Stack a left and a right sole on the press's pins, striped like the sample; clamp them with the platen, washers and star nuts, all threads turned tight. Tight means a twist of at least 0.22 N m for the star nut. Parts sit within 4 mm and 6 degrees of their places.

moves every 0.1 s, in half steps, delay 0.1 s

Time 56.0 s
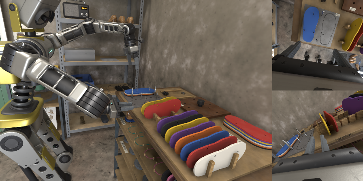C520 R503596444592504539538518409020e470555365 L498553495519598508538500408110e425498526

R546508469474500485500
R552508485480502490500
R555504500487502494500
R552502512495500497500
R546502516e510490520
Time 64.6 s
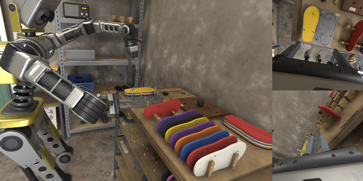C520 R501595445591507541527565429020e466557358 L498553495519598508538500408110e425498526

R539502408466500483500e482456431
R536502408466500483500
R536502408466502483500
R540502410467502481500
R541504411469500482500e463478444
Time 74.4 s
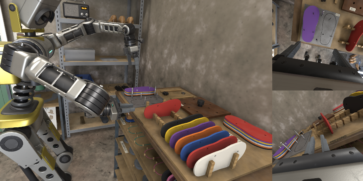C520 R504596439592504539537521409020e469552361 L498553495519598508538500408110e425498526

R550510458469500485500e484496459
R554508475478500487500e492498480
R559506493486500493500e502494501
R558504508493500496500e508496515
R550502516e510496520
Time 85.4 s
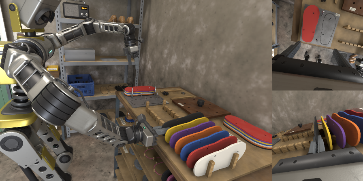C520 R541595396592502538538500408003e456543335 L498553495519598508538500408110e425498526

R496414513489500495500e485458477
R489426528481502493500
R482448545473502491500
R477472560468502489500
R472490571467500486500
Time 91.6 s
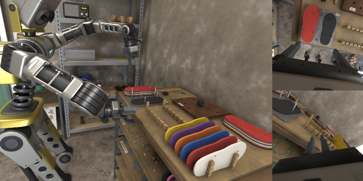C520 R508596429594508533526421445020e467550353 L498553495519598508538500408110e425498526

R537500407535500510500e454478413
R537500407535500510500
R537498407537500511500
R537498407537500511500
R537500407536500513500
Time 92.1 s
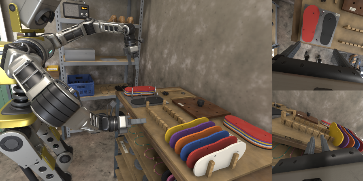C520 R516596406593506536533444424020e456545336 L498553495519598508538500408110e425498526

R536500408536500513500
R538498409537500511500
R540500408537500511500
R545502413537500511500e483486485
R551506423537500511500e502496501
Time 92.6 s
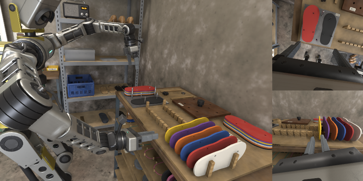C520 R528596379592504538538479410020e444539324 L498553495519598508538500408110e425499526

R560508436532500511500
R567510459524502510500
R568510484517502506500
R562506506510500503500
R550502516
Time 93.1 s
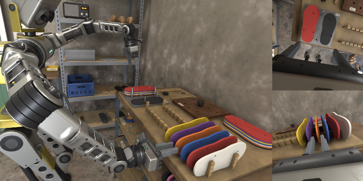C520 R545598371592502539539499408020e451542330 L498553495519598508538500408110e425498526

R535500515
R522500511
hold
hold
hold
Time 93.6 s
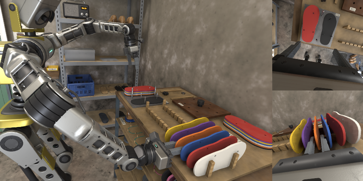C520 R550598373592502538538500408020e454544333 L498553495519598508538500408110e425498526

R500500500500500500480
hold
hold
R500500500
R500494500
R500486500
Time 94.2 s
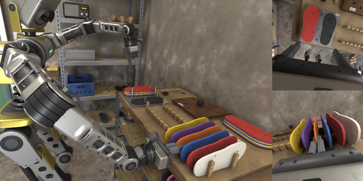C520 R550598373592503539539500408003e454544333 L498553495519598508538500408110e425498526

R500466500
R501442498
R500422500
R498408504498500499500e468460466
R494408517493500496500e469462472
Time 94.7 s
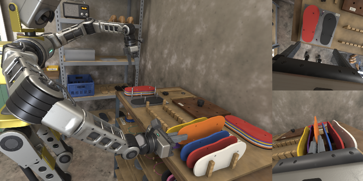C520 R550581373592503538538499408003e448536327 L498553495519598508539500408110e425499526

R486420533484500492500
R478444554476502490500
R471470573470502490500
R466488588466500488500
R463498593464500487500
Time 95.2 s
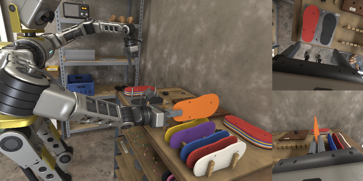C520 R544568389593504537536475410003e446532325 L498553495519598508538500408110e425499526

R463502593467502486500
R462504595467502486500e550494543
R462504595466502488500
R462500595464500487500
R462502595466500488500
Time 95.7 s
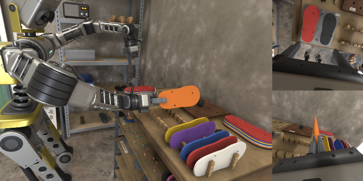C520 R534569414594504534530444423003e459531337 L498553495519598508538500408110e425499526

R463502593466502488500
R463500593466502488500e553496586
R462500595466500488500e550492594
R462502595466500488500
R463502593466502488500
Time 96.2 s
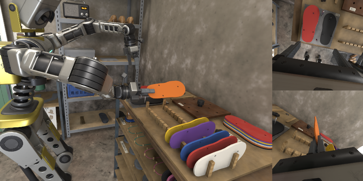C520 R525569437595503532523422442003e471531355 L498553495519598508539500408110e425498526

R463504593468502489500
R463514593468500489500
R462524591466500488500
R464532587466502488500
R466538583466502488500
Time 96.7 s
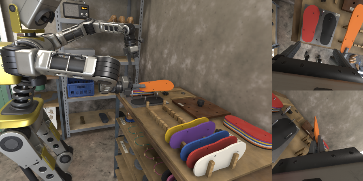C520 R515573462595502530512406469003e477533383 L498553495519598508539500408110e425499526

R469546576466500488500
R475552561470500490500
R482556542474500489500
R489548526481500493500
R496534513488500497500
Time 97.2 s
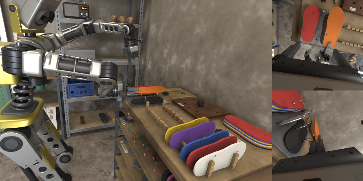C520 R508587479596500528501400498003e472544408 L498553495519598508538500408110e425499526

R497518505
hold
R500500500500500500500
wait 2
R500502500
R500506500
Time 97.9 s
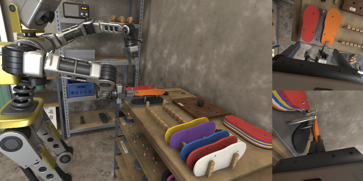C520 R508589480596501528500400500003e472545409 L498553495519598508538500408110e425499526

R499510502
R497514501
R497520501498500504500
R500524500497500505500
R500528500497500505500
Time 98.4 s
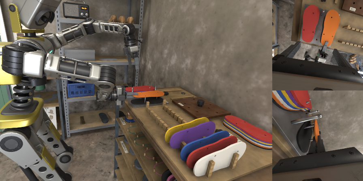C520 R507594480596503529502400501003e471548410 L498553495519598508538500408110e425499526

R500528500496500507500
R500524500
R500516500498500504500
R500508500
hold
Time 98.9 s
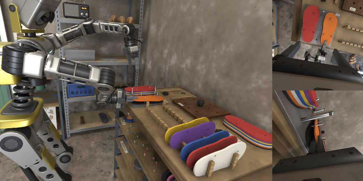C520 R507599480596507528506400503003e470550410 L498553495519598508538500408110e425499526

R500500500
hold
R500500500500500500510
R500498500500500500504
R498498499500500500505
R493496496
R482494491e501492503
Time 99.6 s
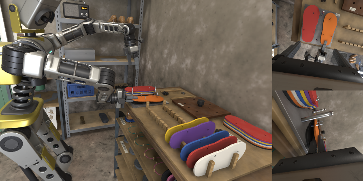C520 R507599480596507528506400503013e470550410 L498553495519598508538500408110e425499526

R465494481502500501500
R451494467504500502504
R457494443512500503500
R471494423520500505503e515518423
R492494407527500509500e512534384
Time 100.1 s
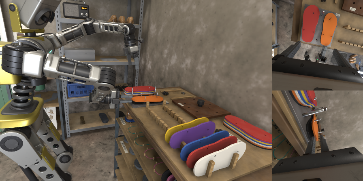C520 R498598472595508529508400499017e472548406 L498553495519598508538500408110e425498526

R508494397530502510500e503534361
R525494394533500510500e493520356
R536498395534500508500e483506362
R539500397533500510500
R541500398533500510500
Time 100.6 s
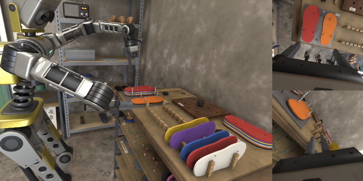C520 R502596443595508531518407469020e470553365 L498553495519598508538500408110e425498526

R541498398533500510500
R541500398532500511500
R541498398534500512500
R542498396535500510500
R542498396533500510500
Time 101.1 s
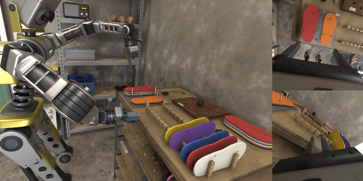C520 R513596415594508534527423442020e459545339 L498553495519598508538500408110e425498526

R541500398533500510500
R541498398533500510500
R541500398532500511500
R541498398534500512500
R541498398534500512500
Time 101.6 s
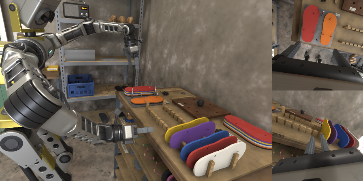C520 R523596390593506536533444424020e447540327 L498553495519598508538500408110e425498526

R541500398534500512500
R541500398535502510500
R543500399535502510500
R546500402532500511500
R556506414532500511500
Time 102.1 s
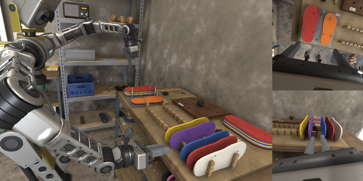C520 R534596363593504537537474411020e441538322 L498553495519598508538500408110e425498526

R565510427530500510500e541518531
R569510454525500508500e550524543
R571506482518502504500e552532548
R563506504e546530547
R553504515
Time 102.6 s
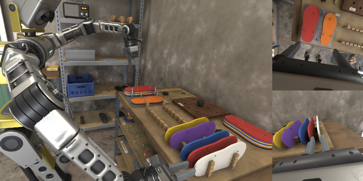C520 R553598347592502538538499408020e453545333 L498553495519598508539500408110e425498526

R538502514
R522502509
R509500504
R503500504
hold
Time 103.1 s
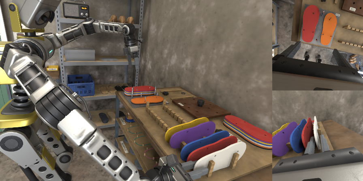C520 R560598349593502538538500407020e457548338 L498553495519598508538500408110e425498526

hold
R500500500500500500480
hold
hold
hold
R500496500
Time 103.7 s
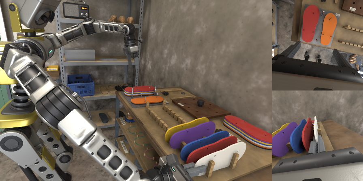C520 R560598349593502538538500407003e457548338 L498553495519598508538500408110e425498526

R500486500
R500466500
R500442500
R500422500
R498406504498498499500
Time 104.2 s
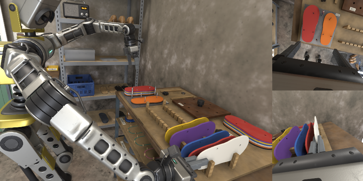C520 R560587349593503538538500407003e453540332 L498553495519598508538500408110e425498526

R493406514493500496500
R486420533487500494500
R477444556479500492500
R469470576474500489500
R465488590472500489500
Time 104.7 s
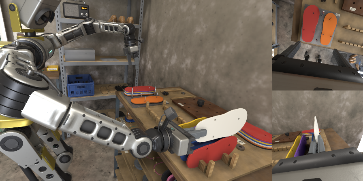C520 R557569358593503537537487408003e444533324 L498553495519598508538500408110e425498526

R462498595471500490500
R461500597470502490500e513494506
R461502597470502488500e521492512
R461502597470500488500e529494519
R462504595470500490500
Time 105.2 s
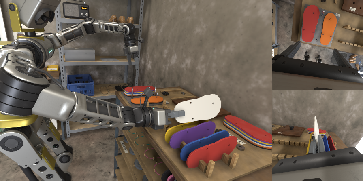C520 R545569387593503535533457416003e446532325 L498553495519598508538500408110e425499526

R462500595470502490500
R461500597470502490500
R461502597470500488500
R461502597470500488500
R461502597471502490500e557496566
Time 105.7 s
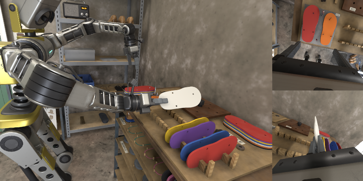C520 R536569410594503534527435429003e456532333 L498553495519598508538500408110e425498526

R461502597471502490500e558494577
R461500597472500489500e553496582
R462500595472500489500
R461500597472502489500
R461500597471502490500
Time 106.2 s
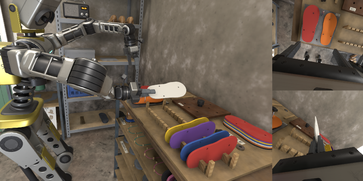C520 R525569436595502532519416449003e470531353 L498553495519598508538500408110e425499526

R461506597470502490500
R463512593471500490500
R461522592472500489500
R462530591472500489500
R464540587471500490500
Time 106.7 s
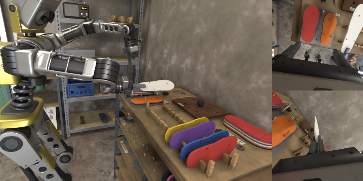C520 R515573461595501530509404473003e477535381 L498553495519598508538500408110e425499526

R468546578471502490500
R474552563474502489500
R481556544478500491500
R489550528483500494500e482524547
R494534513490500497500e488514530
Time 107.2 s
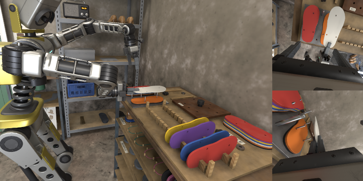C520 R508586478596500528500400497003e473544405 L498553495519598508538500408110e425499526

R497518505496500500500e494508513
Re498506499
hold
hold
hold
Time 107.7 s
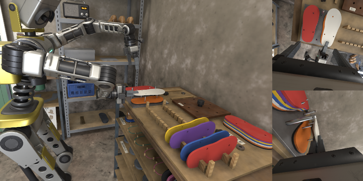C520 R508589480596500528500400500003e471546409 L498553495519598508538500408110e425498526

R500502500
R499504502
R499510502
R499514502498498499500
R499518502499498502500
R497520501498500504500
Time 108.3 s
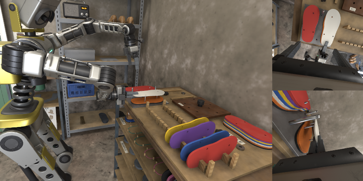C520 R507592480596501529500400501003e471548409 L498553495519598508538500408110e425498526

R498524499497500505500
R500524500496500507500
R503518499497500505500
R500512500498500504500
hold
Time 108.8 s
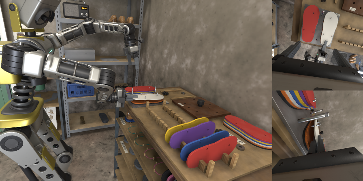C520 R507597480596505529505400503003e470550409 L498553495519598508538500408110e425498526

hold
hold
R500500500500500500510
R500498500500500500504
R496496498500500500510
R487498494
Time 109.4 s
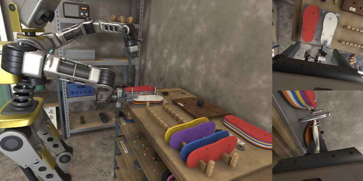C520 R507598480596506529506400503007e470550409 L498553495519598508538500408110e425498526

R474494485502500501500
R457494474
R454494457508500502503
R462498437517500506500
R480500419525500508504e513520415
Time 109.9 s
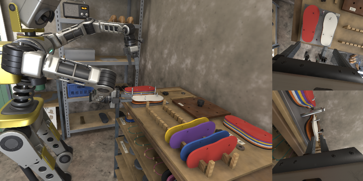C520 R497596470595507530508400497016e472550402 L498553495519598508538500408110e425498526

R499500406533500510500e505536380
R516500399537500511500e497528365
R528498398537500511500
R536498400535500510500
R539500401535500510500
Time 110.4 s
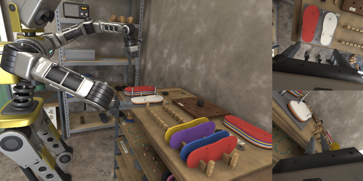C520 R501596444594507532519408466020e472553370 L498553495519598508538500408110e425498526

R541500402537500511500
R539498401537500511500e460482391
R539498401537500511500e451482396
R540500399536500513500
R540500399534500512500
